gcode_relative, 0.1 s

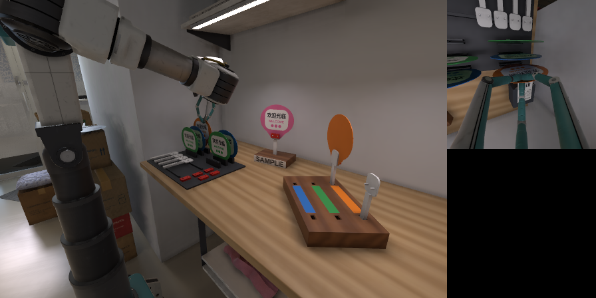R 617 186 1013, 5 44 -90, 50 77 40, 0, tips 0 -4 199, 4 3 199, -6 4 200. Base. Camera -15 -716 1209, 61 73 -31, 75 -66 -4

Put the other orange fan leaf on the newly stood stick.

G91 G1 X-5.3 Y-19.6 Z9.2 A0.0 B0.0 C-1.0 S12.0
